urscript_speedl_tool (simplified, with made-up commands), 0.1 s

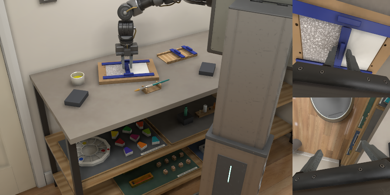R 498 715 1315, 0 100 0, -88 0 48, 110. L -99 822 1555, 0 100 0, 99 0 15, 28. Base. Camera 1661, 0 55 84, 100 0 0

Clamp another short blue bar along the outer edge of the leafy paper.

right: speedl(in_tool([0.000, 0.000, 0.000, 0.00, 0.00, 0.00]), a=5)
right: rq_move(0)
left: speedl(in_tool([-0.005, 0.008, -0.091, 0.00, 0.00, 0.00]), a=5)
left: rq_move(191)
set_base([0.000, 0.000, 0.00])
